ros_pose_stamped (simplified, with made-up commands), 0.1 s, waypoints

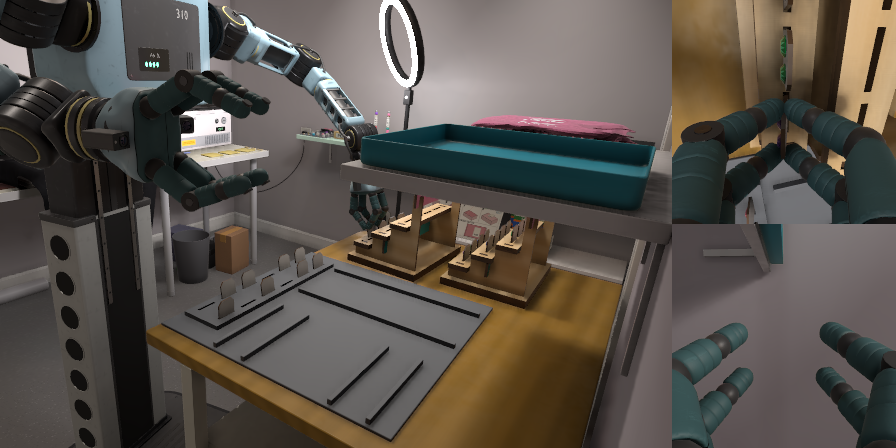R 552 -389 403, 99 14 -1, 1 0 100, 48, tips 18 -32 131, 19 32 131, -19 32 131, -19 -32 131. L 424 370 94, 21 -5 -98, 94 -25 22, 0, tips 19 7 130, 19 -7 131, -19 -7 131, -19 7 130. Base. Camera 785 -735 470, -36 88 -31, 92 40 5
right_pose: {position: {x: 0.5520, y: -0.3890, z: 0.4032}, orientation: {x: 0.466, y: 0.535, z: 0.533, w: 0.461}}
right_gripper: {position: 0.0478}
right_thumb: {thumb_x: 0.0185, thumb_y: -0.0321, thumb_z: 0.1312}
right_index: {index_x: 0.0186, index_y: 0.0320, index_z: 0.1310}
right_middle: {middle_x: -0.0186, middle_y: 0.0320, middle_z: 0.1307}
right_ring: {ring_x: -0.0186, ring_y: -0.0315, ring_z: 0.1309}
left_pose: {position: {x: 0.4244, y: 0.3699, z: 0.0945}, orientation: {x: 0.787, y: 0.607, z: 0.069, w: 0.084}}
left_gripper: {position: 0.0000}
left_thumb: {thumb_x: 0.0188, thumb_y: 0.0069, thumb_z: 0.1305}
left_index: {index_x: 0.0186, index_y: -0.0067, index_z: 0.1310}
left_middle: {middle_x: -0.0186, middle_y: -0.0073, middle_z: 0.1305}
left_ring: {ring_x: -0.0186, ring_y: 0.0068, ring_z: 0.1303}
base: {forward: 0.0000, left: 0.0000, turn_left: 0.000}

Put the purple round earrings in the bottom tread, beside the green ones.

right_pose: {position: {x: 0.5520, y: -0.3894, z: 0.4031}, orientation: {x: 0.466, y: 0.535, z: 0.534, w: 0.461}}
right_gripper: {position: 0.0480}
right_thumb: {thumb_x: 0.0185, thumb_y: -0.0323, thumb_z: 0.1313}
right_index: {index_x: 0.0186, index_y: 0.0319, index_z: 0.1310}
right_middle: {middle_x: -0.0186, middle_y: 0.0327, middle_z: 0.1307}
right_ring: {ring_x: -0.0186, ring_y: -0.0316, ring_z: 0.1310}
left_pose: {position: {x: 0.4243, y: 0.3697, z: 0.0907}, orientation: {x: 0.787, y: 0.608, z: 0.065, w: 0.084}}
left_thumb: {thumb_x: 0.0188, thumb_y: -0.0032, thumb_z: 0.1256}
left_index: {index_x: 0.0186, index_y: 0.0094, index_z: 0.1222}
left_middle: {middle_x: -0.0186, middle_y: 0.0081, middle_z: 0.1227}
left_ring: {ring_x: -0.0186, ring_y: -0.0070, ring_z: 0.1227}
base: {forward: 0.0001, left: -0.0001, turn_left: 0.000}
